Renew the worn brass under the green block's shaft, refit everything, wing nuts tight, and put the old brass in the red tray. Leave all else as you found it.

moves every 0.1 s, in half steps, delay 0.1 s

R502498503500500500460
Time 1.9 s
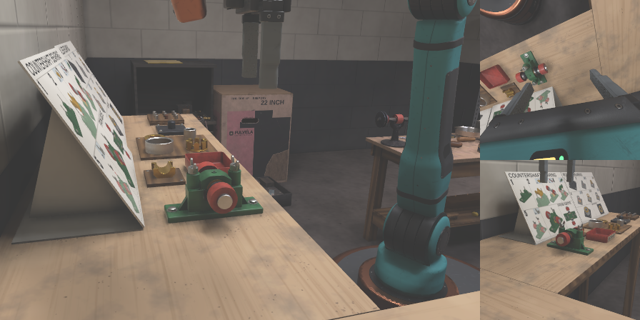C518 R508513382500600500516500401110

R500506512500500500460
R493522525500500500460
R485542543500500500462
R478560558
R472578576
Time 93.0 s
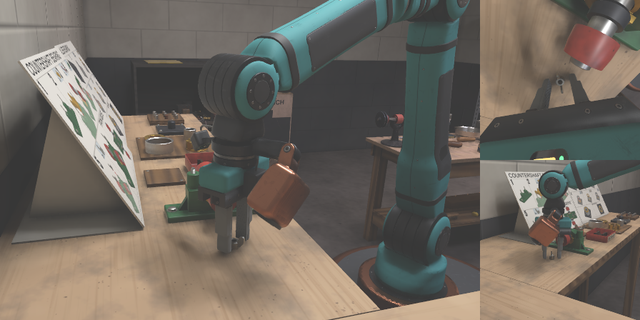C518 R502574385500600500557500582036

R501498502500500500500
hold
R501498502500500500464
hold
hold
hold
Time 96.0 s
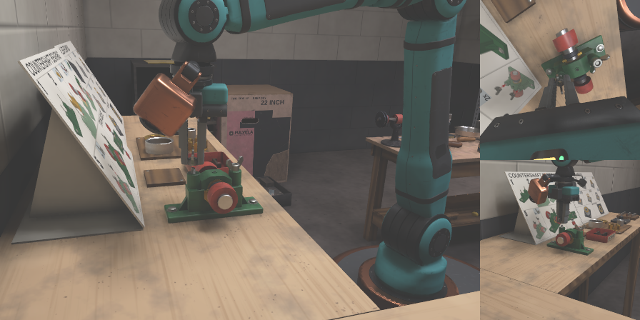C518 R483551412500600500600500508016

R503512501
R501508502
R501506502498508501500
R503504501498544501500
R503504501500588500500
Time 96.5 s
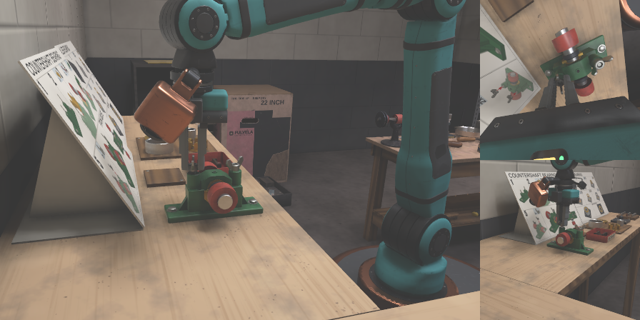C518 R483553412500600500600500507016

R503504501500620500500
R503504501500632500500
R503504501500634500500
R503504501500628500500
R503504501500592500500
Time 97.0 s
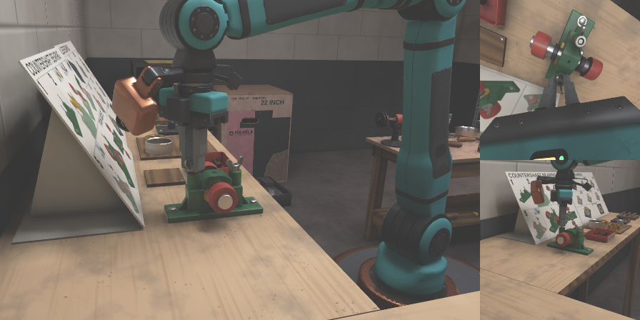C518 R483553412500600500576500434016

hold
R503504501500516500500
hold
hold
R501498502
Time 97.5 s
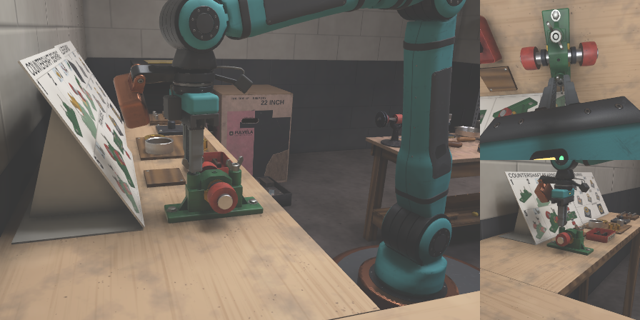C518 R483553412500600500543500410016

hold
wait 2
R503498501500500500530
hold
hold
R501496502
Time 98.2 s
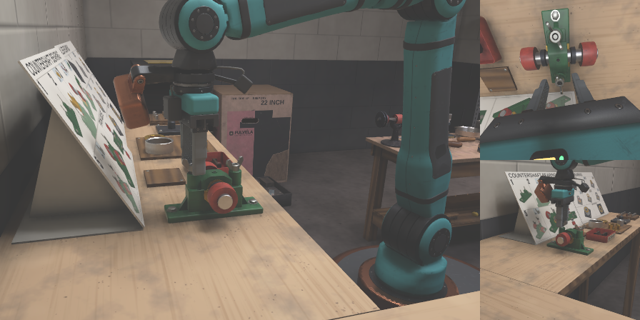C518 R484553412500600500543500410046

hold
R501488502
R499480503
R481478506498492501500
R454486512498484501500
R443494525500478500500
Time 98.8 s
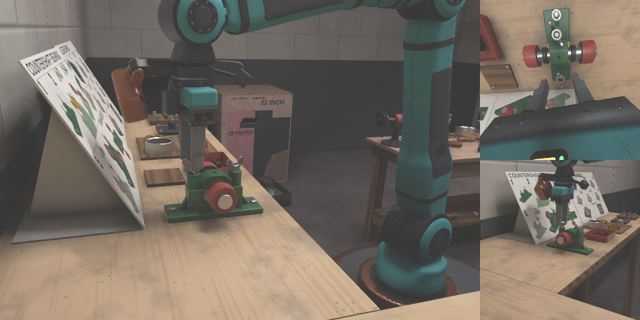C518 R482551412500600500545500411046

R454498537500476500500
R485496547500476500500
R513496552500476500500
R537498541500476500500
R551498524500476500500
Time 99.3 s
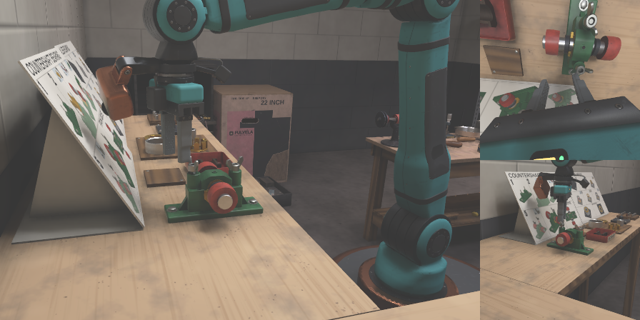C518 R476551420500600500560500420046

R550498495500476500500
R536498466500474500500
R507498448500474500500
R484498440500474500500
R460498454500476500500
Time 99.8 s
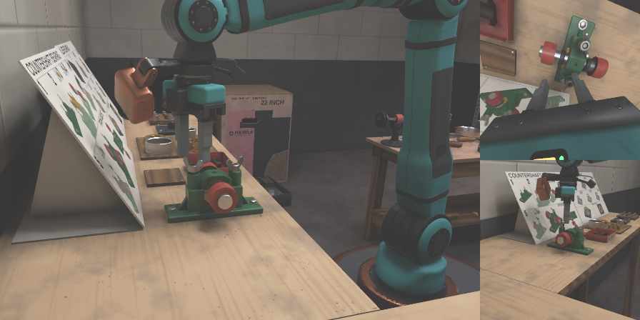C518 R483551416500600500574500433045

R447498471500476500500
R451500503500476500500
R463498528500476500500
R488498548498476501500
R511496556498476501500
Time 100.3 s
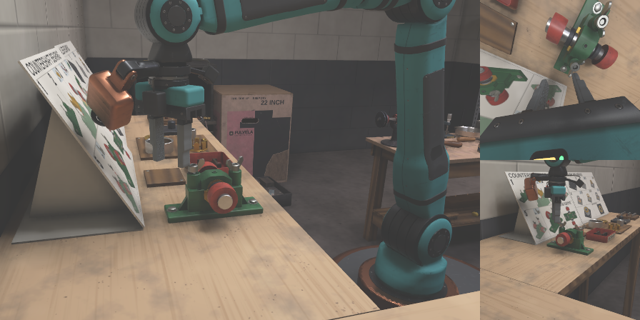C518 R474551413500600500585500447046

R534496543498476501500
R548496524501476502500
R545498491501476502500
R536498461502476499500
R511498443500476500500
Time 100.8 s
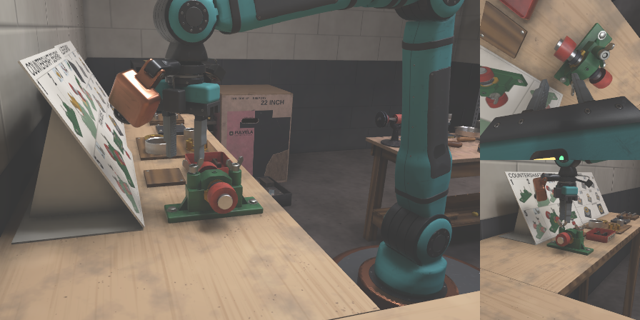C518 R480551419499600500593501463045

R489498435499474498500
R465500451500474500500
R454500471500476500500
R455500505500478500500
R465496531498476501500
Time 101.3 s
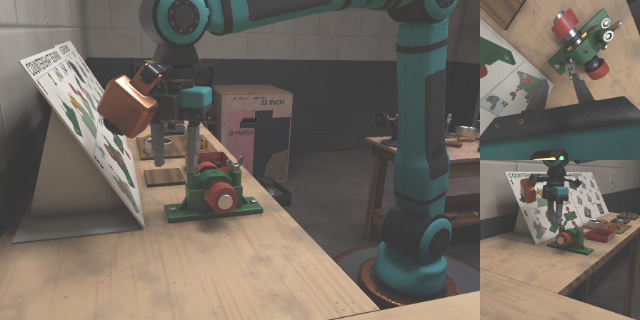C518 R476551408500600501598500481046

R487498551498476501500
R511496556498476501500
R533498541500476500500
R545496518500476500500
R546498483500474500500
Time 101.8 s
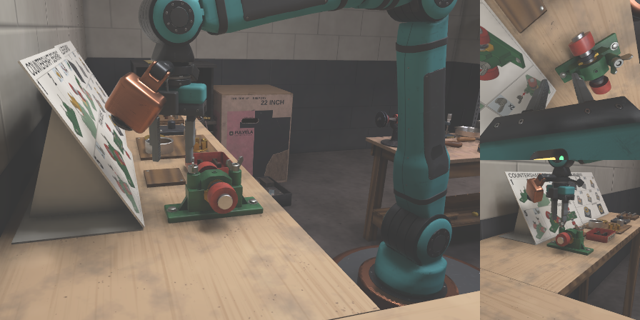C518 R475551417500600500600500499045

R541498458500474500500
R521498440500474500500
R499498436500476500500
R474498450500476500500
R458498478500476500500
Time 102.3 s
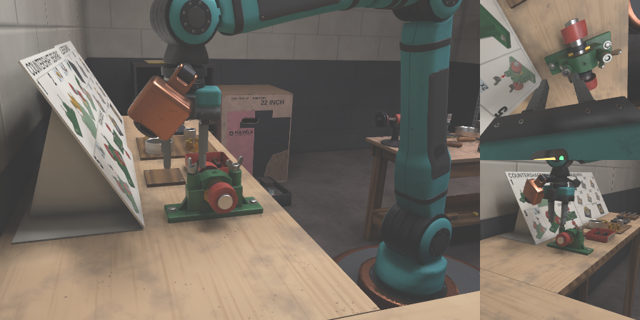C518 R480551407499600500598501518046

R457498509499476498500
R462498535500476500500
R485498550500476500500
R506498556501476502500
R532496540500476500500
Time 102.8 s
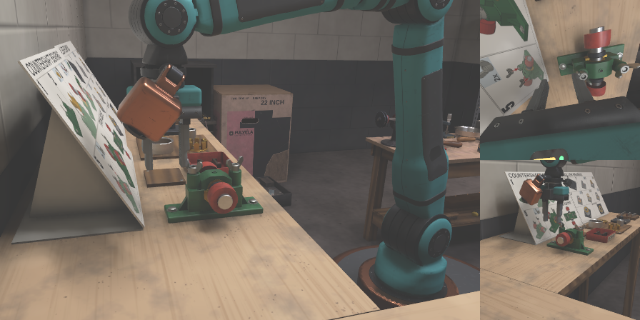C518 R473552410500600500594500535045

R550498515500476500500
R555498483500476500500
R551498460500476500500
R534500471500482500500
R522502502
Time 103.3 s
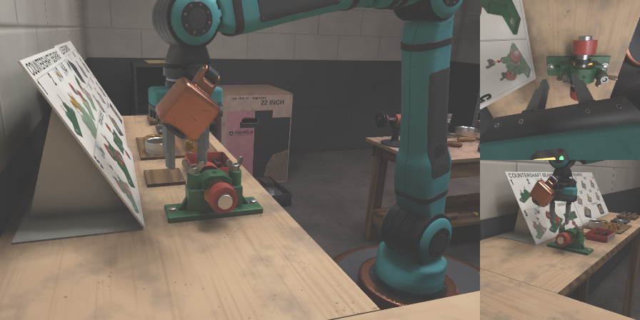C518 R482552410499600500586500551046

R511508524
R506512522
R502512508
hold
hold
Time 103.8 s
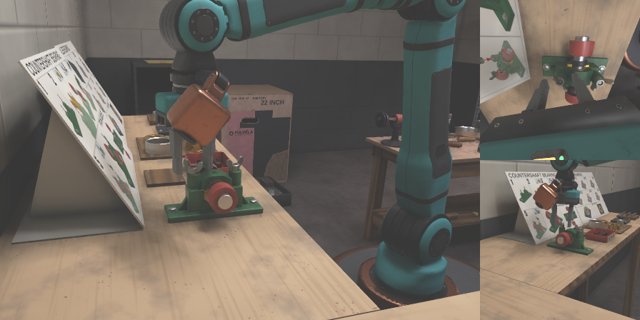C518 R483554412500600500585500553046

hold
R502498503500500500460
R502498503500500500460
R502498503500500500460
R504496502500500500480
R501496502500502500500
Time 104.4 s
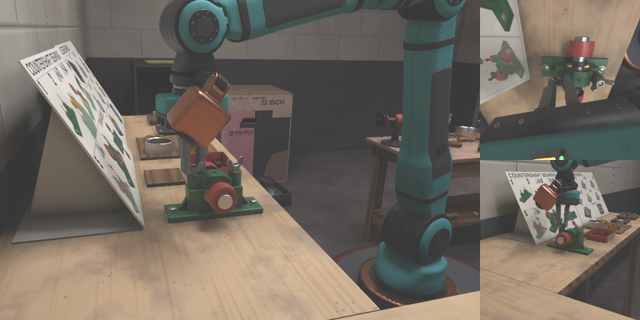C518 R483555412500600500585500553016

R501496502500534500500
R501496502500576500500
R501498502500612500500
R501498502500628500500
R501498502500630500500
